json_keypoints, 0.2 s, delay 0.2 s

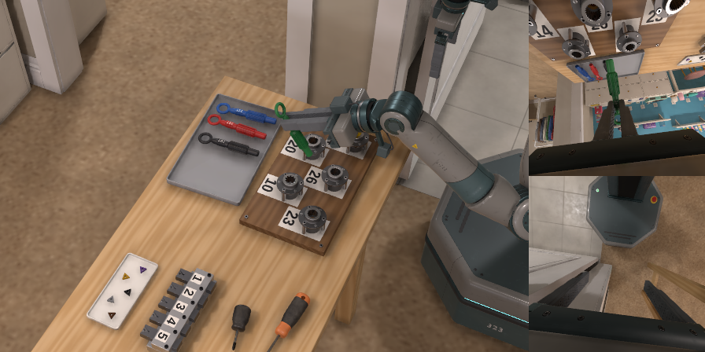R 362 1 781, 0 0 -100, 0 100 0, 128. L 557 533 973, 88 3 -47, -3 100 0, 12. Camera 78 1678 2353, 26 -56 -78, -90 -43 0
{"right": {"points": [362.0, 1.0, 901.4, 361.6, -73.1, 781.5, 361.7, 74.9, 781.3]}, "left": {"points": [451.0, 529.6, 1029.8, 556.4, 549.5, 973.6, 557.4, 517.1, 973.4]}}

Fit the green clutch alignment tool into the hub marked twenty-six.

{"right": {"points": [361.6, 1.0, 901.4, 361.5, -73.1, 781.5, 361.6, 74.9, 781.4]}, "left": {"points": [353.9, 517.0, 1003.3, 472.4, 532.5, 988.8, 473.3, 512.1, 988.8]}}
